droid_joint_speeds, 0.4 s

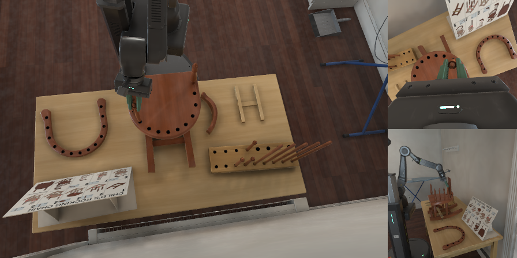R joints 83 24 87 -5 47 13, 47 -540 406, -2 -38 -93, -100 5 0, 18. Torso joints 452. Base. Camera 231 -891 1303, 3 32 -95, 99 12 7

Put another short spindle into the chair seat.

[-0.01, 0.05, 0.03, -0.02, -0.06, 0.03, 1.00, 0.000, 0.000, 0.000, 0.000]
